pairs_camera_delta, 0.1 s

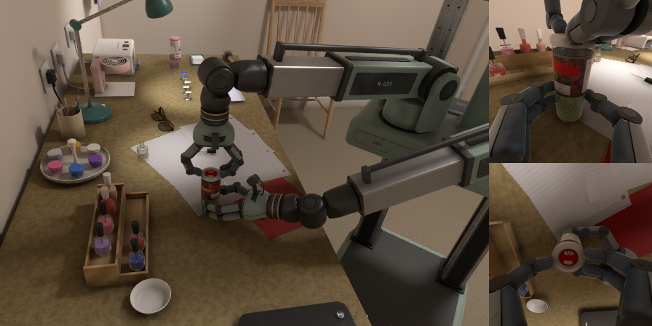R -75 27 875, -8 81 58, 99 -2 17, 40, tips 0 -32 130, 12 25 130, -12 24 131. L -77 86 917, -93 -8 37, 36 -53 77, 39, tips 0 28 145, 12 -28 146, -12 -28 146. Camera 656, 8 -81 -58

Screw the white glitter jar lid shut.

R: position x=+2 y=+1 z=+0 grip=-15 thumb thumb_x=+0 thumb_y=+5 thumb_z=-2 index index_x=+0 index_y=-5 index_z=-2 middle middle_x=+0 middle_y=-5 middle_z=-2 | L: position x=+1 y=+0 z=+0 rotation rx=-0.1 ry=-0.1 rz=+0.1 grip=-15 thumb thumb_x=+0 thumb_y=-31 thumb_z=-13 index index_x=+0 index_y=+25 index_z=-9 middle middle_x=+0 middle_y=+26 middle_z=-9
